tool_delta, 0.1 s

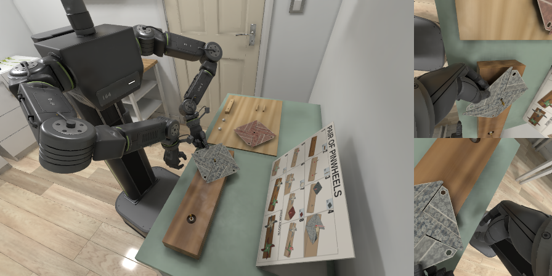R -136 600 519, 32 80 51, -42 60 -68, 8, tips 12 25 105, 13 54 105, 5 37 62, -8 34 56, -18 33 50. L -37 609 601, 42 20 -88, 4 -98 -20, 0, tips 13 -32 104, 19 -42 106, 6 -41 105, -9 -36 47, -18 -35 43. Base. Camera 1438, -4 67 74, 100 6 0

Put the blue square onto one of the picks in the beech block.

R500500500t500500500i499500500m500500500r500500500l500500500 L500502499500500500501t500501500i500500500r500500500l500500500 B500500500
